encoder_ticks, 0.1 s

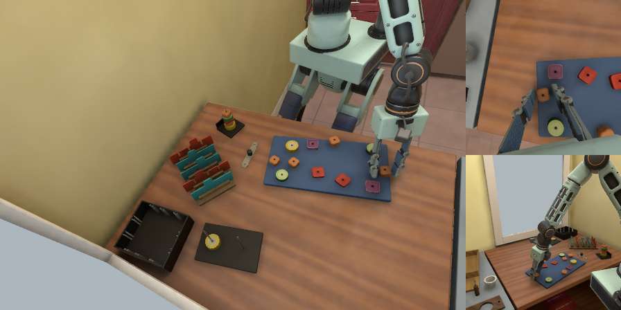R joints -31 31 26 125 -55 20 63, 319 363 37, 20 18 -96, 65 -76 0, 42. Torso joints 306. Base. Camera 794 404 689, -32 -51 -80, -67 72 -19
1700,2398,2349,3466,1417,2273,2767,42,306,0,0,2048

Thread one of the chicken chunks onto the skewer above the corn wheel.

1700,2397,2348,3468,1417,2271,2767,25,306,0,0,2048
